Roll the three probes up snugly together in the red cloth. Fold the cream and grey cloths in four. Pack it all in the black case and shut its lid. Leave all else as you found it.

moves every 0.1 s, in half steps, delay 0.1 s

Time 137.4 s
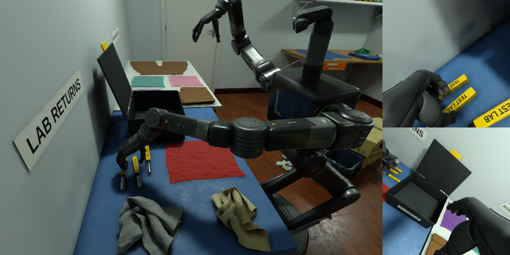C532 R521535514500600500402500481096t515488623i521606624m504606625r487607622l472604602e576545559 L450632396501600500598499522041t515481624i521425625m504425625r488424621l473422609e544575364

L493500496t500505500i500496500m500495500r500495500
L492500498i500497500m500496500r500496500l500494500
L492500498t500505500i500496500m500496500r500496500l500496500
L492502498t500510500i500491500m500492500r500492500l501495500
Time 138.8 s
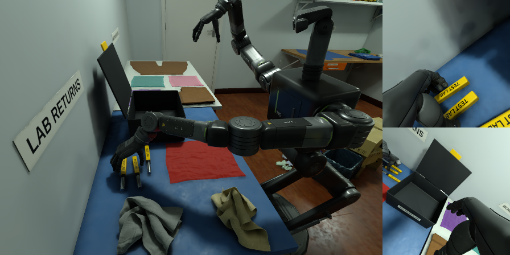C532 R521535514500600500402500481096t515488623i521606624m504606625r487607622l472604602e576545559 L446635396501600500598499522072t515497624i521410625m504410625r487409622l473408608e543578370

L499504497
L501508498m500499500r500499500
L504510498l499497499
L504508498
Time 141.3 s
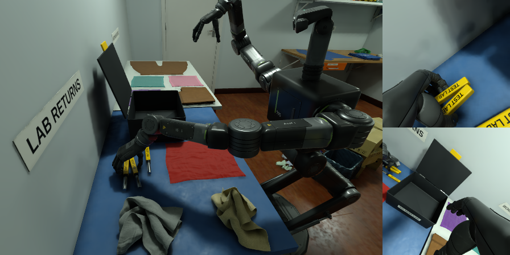C532 R521535514500600500402500481096t515488623i521606624m504606625r487607622l472604602e576545559 L447638396500600500598500522052t515486624i521419626m504419625r488419622l473417609e543580370

Lt500493499m500501500
L504496500t501482497i500509499m500503499
Lt500497500i500503500m500501500
Lt500493499i500506499m500505500r500503500l500503500
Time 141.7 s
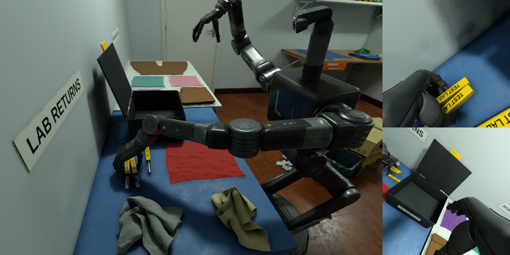C532 R521535514500600500402500481096t515488623i521606624m504606625r487607622l472604602e576545559 L447638396500600500598500522039t515478624i521425625m504423625r488422622l472420609e543580370

L504498498t499507501i500499500m500502501
L504498498t500504501i500499500m500503500r500504500l500504500
Lt500503501i500501500l500502500
hold
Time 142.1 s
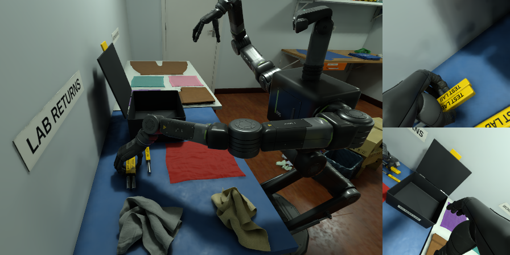C532 R521535514500600500402500481096t515488623i521606624m504606625r487607622l472604602e576545559 L447638396500600500598500522038t515479624i521426625m504426625r488426622l472424609e543580369

Lt500499500i500501500r500502500l500502500
Lt501491499i500504500m500502500
Lt501482496i500508498m500505499
Lt502474492i500513497m500507498r500505500l500505500
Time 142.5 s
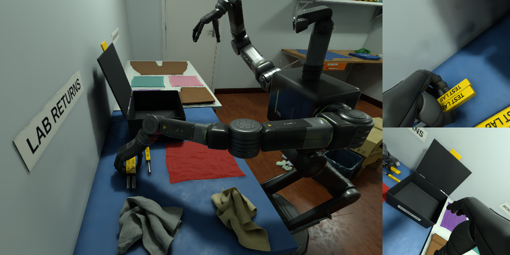C532 R521535514500600500402500481096t515488623i521606624m504606625r487607622l472604602e576545559 L447638396500600500598500522035t515478624i521428625m504428625r488428622l472426609e543580369

Lt501480494i500511497
Lt502478493i499514497m500507498r500504499
Lt501477493m500507498r500505498
Lt501478493
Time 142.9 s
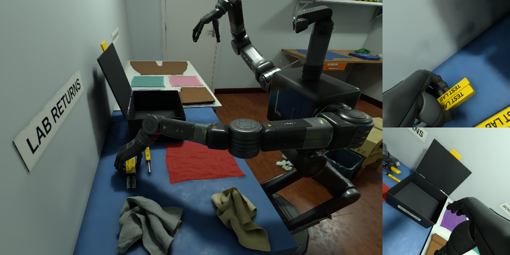C532 R521535514500600500402500481096t515488623i521606624m504606625r487607622l472604602e576545559 L447638396500600500598500522031t516474624i521428625m504429625r487430622l472431609e543580369

Lt500481494i500512497m501506498r500503499
Lt501477492i500514496m501507498
Lt501476492i500515496
Lt500475492
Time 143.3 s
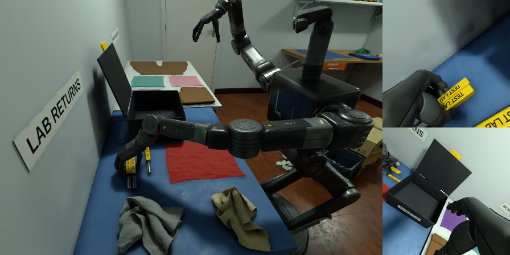C532 R521535514500600500402500481096t515488623i521606624m504606625r487607622l472604602e576545559 L447638396500600500598500522031t516475624i521429625m504429625r487430621l472431609e543580369

Lm500507498
hold
Lr501503499
hold
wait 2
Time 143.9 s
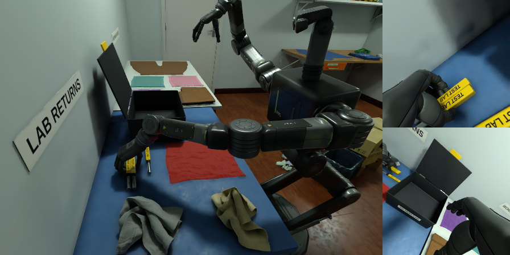C532 R521535514500600500402500481096t515488623i521606624m504606625r487607622l472604602e576545559 L447638396500600500598500522031t516474624i521429625m504429625r488430621l472431609e543580369

hold
hold
hold
hold
hold
hold
hold
hold
hold
hold
Lt500475492
Li500514497
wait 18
Li499514496
hold
hold
hold
hold
hold
hold
hold
hold
hold
hold
hold
L503488511
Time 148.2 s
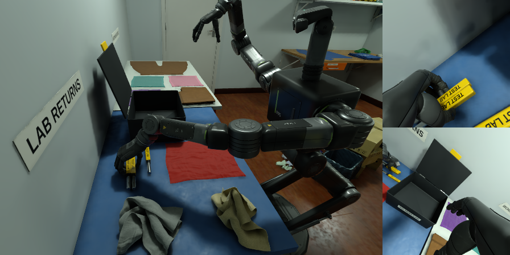C532 R521535514500600500402500481096t515488623i521606624m504606625r487607622l472604602e576545559 L447638396500600500598500522031t515474624i520429625m504429625r488430621l472431609e543580369

L502482524
L502482543
L505490554
L505496561500502500500
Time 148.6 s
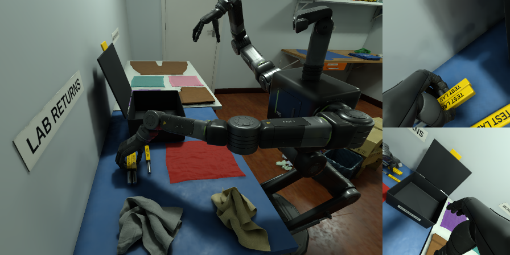C532 R521535514500600500402500481096t515488623i521606624m504606625r487607622l472604602e576545559 L447636402500600500598500522031t515474624i520429625m504429625r488430621l472431609e543579373

L506498560
L504500540
L502504520
L501506505t501476492
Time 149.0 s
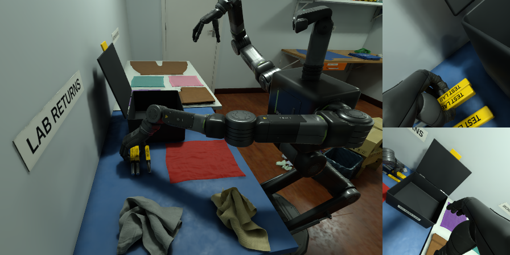C532 R521535514500600500402500481096t515488623i521606624m504606625r487607622l472604602e576545559 L447636411500600500598500521031t515474624i520429625m504429625r488430621l472431609e543579382

L504508505t500481495i500511498m500506499r500502500
Lt500494499i500504500m500502500r500501500
L503500499t500501500i500499500m500499500r500499500l500499500
Lt500501500i500499500r500499500l500498500
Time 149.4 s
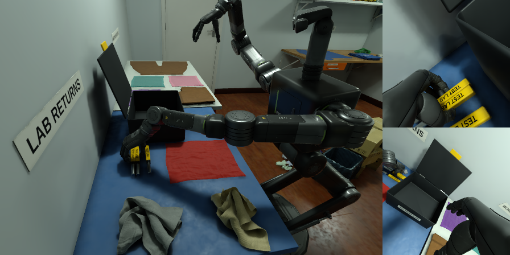C532 R521535514500600500402500481096t515488623i521606624m504606625r487607622l472604602e576545559 L447638412500600500598500521032t515476624i521428626m504429625r488429622l472431609e543581384

Lt500501500i500498500m500498500r500498500l500497500
Lt500501500i500498500m500497500r500497500l500497500
Lt500503500i500497500m500497500r500497500l500497500
Lm500499500
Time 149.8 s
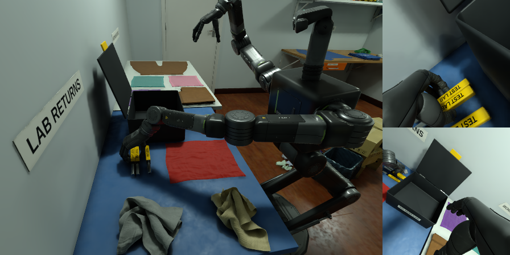C532 R521535514500600500402500481096t515488623i521606624m504606625r487607622l472604602e576545559 L447638413500600500598500521037t515478624i521426625m504426625r488426622l472428609e543581385

Lt500504500i500500499r500499500l500495500
Li500501500r500499500
hold
Lm500499500
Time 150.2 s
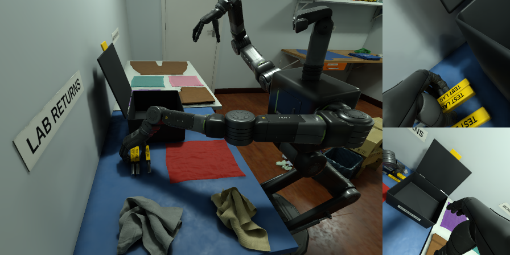C532 R521535514500600500402500481096t515488623i521606624m504606625r487607622l472604602e576545559 L447638413500600500598500521041t515482624i521425625m504425625r488425622l472423609e543581385

hold
Li500499500
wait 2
L504486498r500499500l500499500
L504474498t500501500i500499500m500499500
L504464498r500499500
L504468500t500503500i500497500m500497500r500497500l500497500e501478498
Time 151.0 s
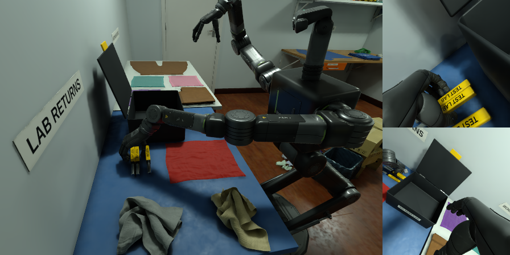C532 R521535514500600500402500481096t515488623i521606624m504606625r487607622l472604602e576545559 L447636413500600500598500521043t515482624i521424625m504424625r488424622l472422609e543579384

L505474499t500504500i500496500m500496500r500496500l500496500
L509484501t500502500i500498500m500498500r500498500l500498500
L512492500t500506500i500494500m500494500r500494500l501494500
L512494500t500503500i500498500m500498500r500498500l500498500
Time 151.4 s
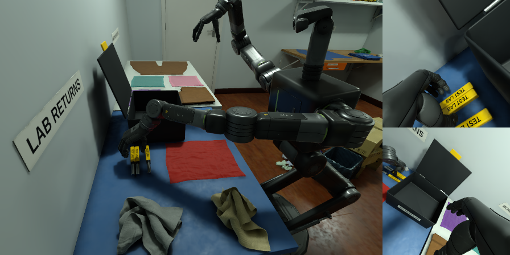C532 R521535514500600500402500481096t515488623i521606624m504606625r487607622l472604602e576545559 L448631413500600500598500521050t515485624i521421625m504421625r488421622l472418609e543576382

L511492497t500507500i500493500m500493500r500493500l500494500
L510492499t500502500i500498500m500498500r500498500l500499500
L509494501t500507500i500494500m500494500r500493500l500494499
L509498501t500502500i500498500m500498500r500498500l500498500
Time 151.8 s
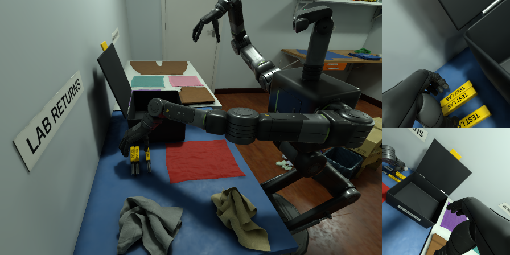C532 R521535514500600500402500481096t515488623i521606624m504606625r487607622l472604602e576545559 L449630413500600500598500521061t515491624i521415626m504415625r487415622l472412610e543575379

L510498499t500507500i500493500m500493500r500493500l500494498
L510498499t500502500i500498500m500498500r500498500l500499499
L510498499t500507500i500493500m500493500r500493500l500494498
L509498501t500503500i500498500m500497500r500498500l500498499
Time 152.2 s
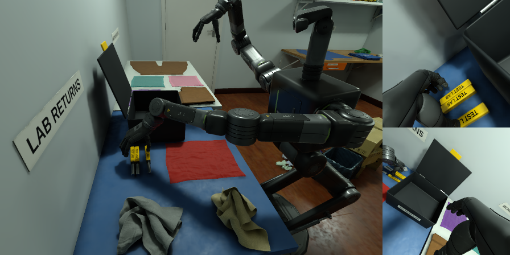C532 R521535514500600500402500481096t515488623i521606624m504606625r487607622l472604602e576545559 L450631413500600500598500521072t515496624i521409626m504409625r487409622l472408608e543575377

L510498499t500508500i500493500m500493500r500493500l501495498
L509500501t501508500i500492500m500492500r500492500l500494497
L507508500l500495498e502514497
L504516500l500497499e501522503
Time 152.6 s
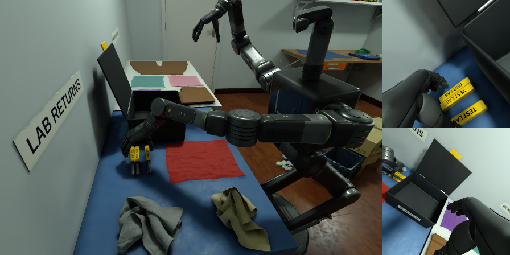C532 R521535514500600500402500481096t515488623i521606624m504606625r487607622l472604602e576545559 L452631413500600500598500521085t514503625i521403626m504404625r487403622l472403606e543574375

L504514498e501518503
hold
hold
hold
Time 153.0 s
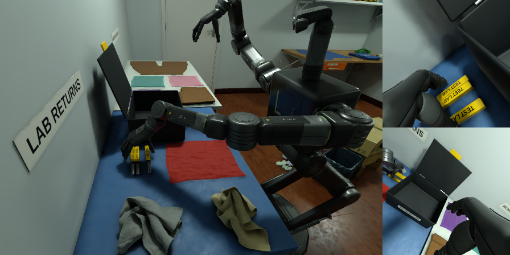C532 R521535514500600500402500481096t515488623i521606624m504606625r487607622l472604602e576545559 L452633413500600500598500521094t515508624i521398626m503398625r487398622l473400605e543577375

L503498499
L503504499t500499500i500498499
L503512499t500493501i500501500m501502500
L503518499t500499500i500499500m501501500r500501500
L503520499t500497501i500498500m500501500
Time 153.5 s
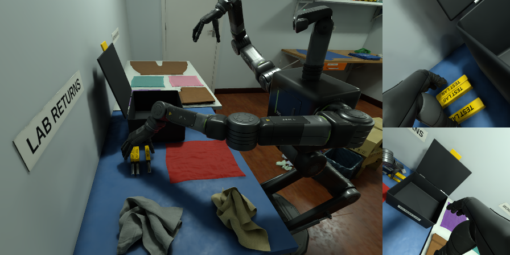C532 R521535514500600500402500481096t515488623i521606624m504606625r487607622l472604602e576545559 L452634414500600500598500521091t515505625i521400626m504399625r487398622l473400605e543578375

L503516499t499503500i500496499
Li500500499
hold
hold
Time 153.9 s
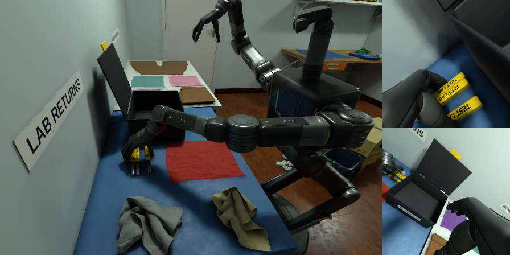C532 R521535514500600500402500481096t515488623i521606624m504606625r487607622l472604602e576545559 L452638414500600500598500521091t515505625i521399626m504400625r487399622l473400605e543580376

Lr500503500l500501501
Lt500492501i500505501m500503500
Lt500499500i500503501m500502500r500501500
Lt500496501i500504501r500501500
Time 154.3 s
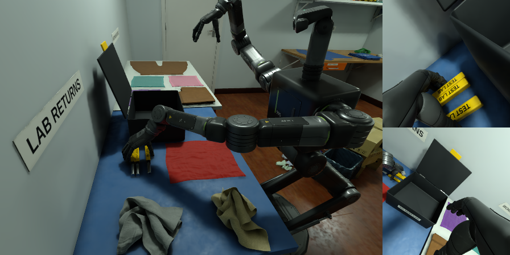C532 R521535514500600500402500481096t515488623i521606624m504606625r487607622l472604602e576545559 L452638414500600500598500521085t515502625i521402626m504401625r487401622l473402605e543580376

Lt501485501i500509501m500505500
Lt500499500i500499500m500501500
Lt500492500i500503500m500503500r500505500l500504502
Lt500510498i500495499m500498500r500500499l499500500
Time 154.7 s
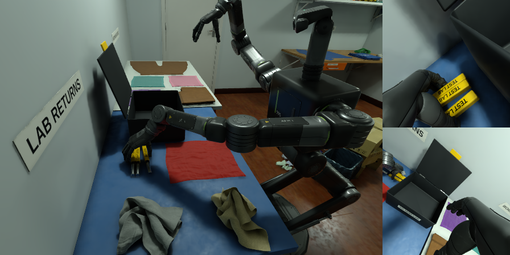C532 R521535514500600500402500481096t515488623i521606624m504606625r487607622l472604602e576545559 L452638414500600500598500521076t515496626i521406627m504404625r487402622l473402606e543580376

Li500496499m501500500r500501500l500501501
Lt500499500i500500499m500503500
Lt500501500i500500499m500501500
Lt500494501i500503501m500502500
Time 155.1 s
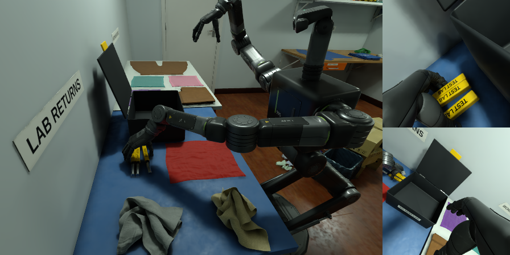C532 R521535514500600500402500481096t515488623i521606624m504606625r487607622l472604602e576545559 L452638414500600500598500521082t515501625i521404626m504405625r487404622l472404607e543580376

Lt500486500i500507501m500504500r500503500l500502501
Lt500500499i500503500m500502500l500501501
Lt500507499i500497499l500502501
Lt500495500i500504500m500503500
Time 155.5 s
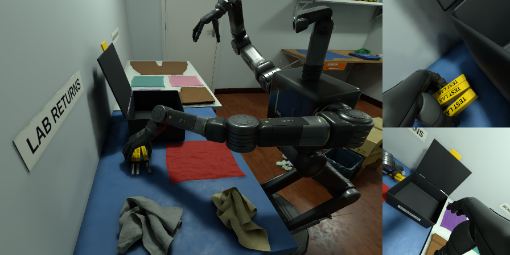C532 R521535514500600500402500481096t515488623i521606624m504606625r487607622l472604602e576545559 L452638414500600500598500521070t515493625i521409626m504408625r487407622l472406607e543580376

Lt501481499i500510500m500508499r500503500l500502501
Lt500500499i500503500m500502500
Lt500504500i500499500m499500500r500506500l500505502
Lt499511499i500496499m500497500r500501500l500501500
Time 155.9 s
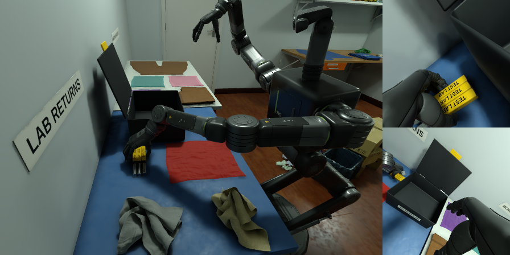C532 R521535514500600500402500481096t515488623i521606624m504606625r487607622l472604602e576545559 L452638414500600500598500521061t515488625i521413626m504412625r488410622l472408608e543580376

hold
Li500499500
Lt500498500i500502500m500501500r500502500l499499500
Lt501490500i500506500m500503500
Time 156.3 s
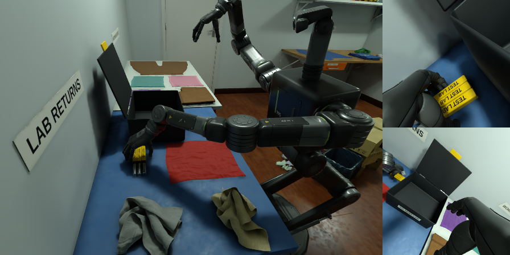C532 R521535514500600500402500481096t515488623i521606624m504606625r487607622l472604602e576545559 L452638414500600500598500521070t515495624i521411625m504410625r487410622l473412609e543580376

Lt500495500i500505500m500505500r500504500l499501500
Lt500494500i500503500m500502500r500503500l500502500
Lt500502500m500503500
Lt500502500
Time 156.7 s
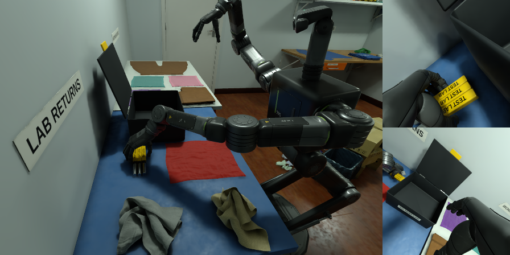C532 R521535514500600500402500481096t515488623i521606624m504606625r487607622l472604602e576545559 L452638414500600500598500521058t515488624i521416625m504415625r488415622l472414610e543580376

Lt500501500m500501500r500503500l500503500
Lt500491500i500504500m500501500
Lt501480498i500510500m500504500
Lt502470494i500516498m500508499
Lt501478495i500513498m500506499r500505500l500503500
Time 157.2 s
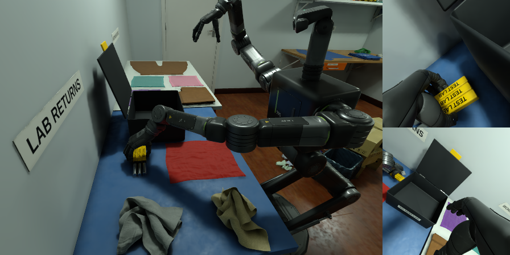C532 R521535514500600500402500481096t515488623i521606624m504606625r487607622l472604602e576545559 L452638414500600500598500521050t515483624i521418625m504417625r488417622l472417610e543580376

Lt502475494i500517498m500507499
Lt502474494r500505499
Lt502471492i499521497m500510498r500505499l500504500
Lt502470492
hold
Li500520497m500509499
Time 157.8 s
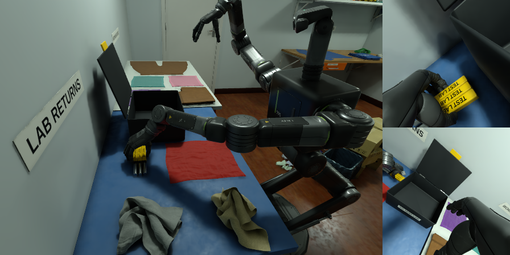C532 R521535514500600500402500481096t515488623i521606624m504606625r487607622l472604602e576545559 L452638414500600500598500521048t516482624i521419625m504419625r487419621l472423610e543580376

hold
Lt501469492
Lt501469491i500519497
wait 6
Lt500470491r501504500
hold
hold
hold
Lm501509498
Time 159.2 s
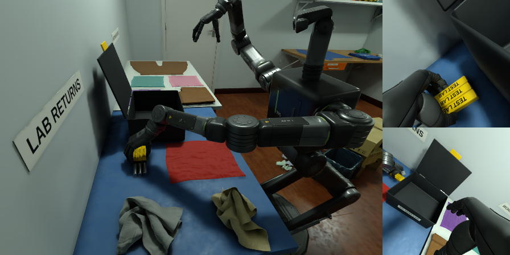C532 R521535514500600500402500481096t515488623i521606624m504606625r487607622l472604602e576545559 L452638414500600500598500521048t515482624i521419625m504419625r488419622l472423610e543580376

hold
hold
Li499519497m500509498
hold
hold
Lt502470492
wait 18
Lr500504500
hold
hold
Lr500504499
hold
hold
hold
L505488496
L506480494
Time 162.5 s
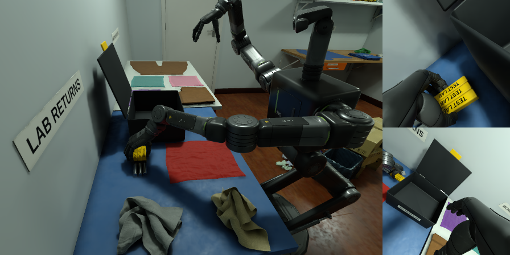C532 R521535514500600500402500481096t515488623i521606624m504606625r487607622l472604602e576545559 L452638414500600500598500521048t515482624i521420625m504419625r487419621l472423610e543580376

L504472493
L507470492
L520462486500502500500r500504500
L536454479
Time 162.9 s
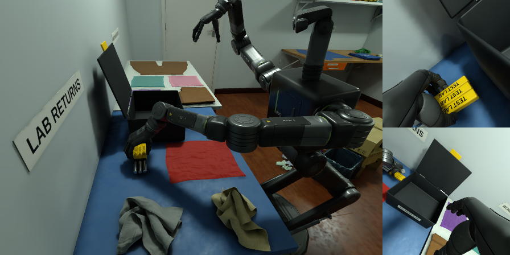C532 R521535514500600500402500481096t515488623i521606624m504606625r487607622l472604602e576545559 L453633413500600500598500521048t515482624i521420625m504419625r487419621l472423610e543578373

L546448474500504500500
L549448476e515464432
L557458483e515468439
L565468492500502500500e516474446
